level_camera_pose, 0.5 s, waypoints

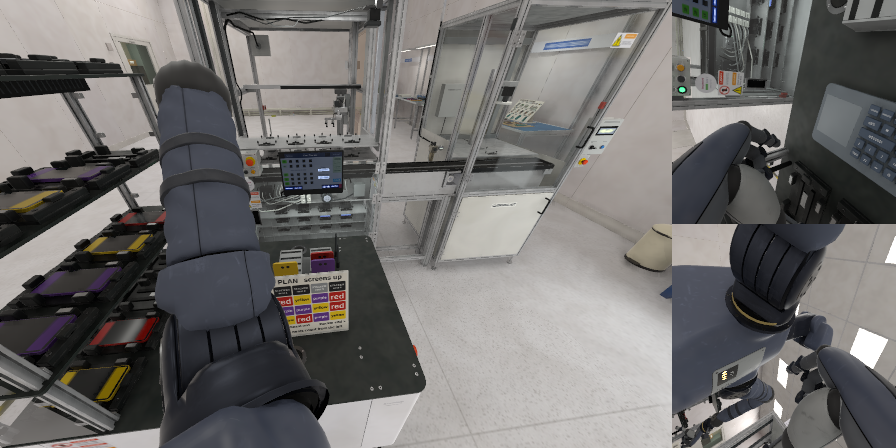R 226 289 -113, -64 15 75, -52 -80 -29, 70, tips 15 -12 123, 15 101 125, 6 43 74, -10 40 66, -21 39 60. L -414 464 587, -58 81 -12, -20 -28 -94, 71, tips 15 12 123, 15 -105 124, 7 -44 74, -10 -40 66, -22 -39 59. Base. Head 57 34. Camera 642, 0 57 82, 100 0 0
R556572222436515575448420471070t500500500i500500500m500500500r500500500l500500500 L396616397442581488480472406071t500500500i500500500m500500500r500500500l500500500 B500500500 E500500

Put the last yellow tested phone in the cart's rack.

R556572222436515575448420471069t500500501i500504498 L419628386470592476439462431071i500501500
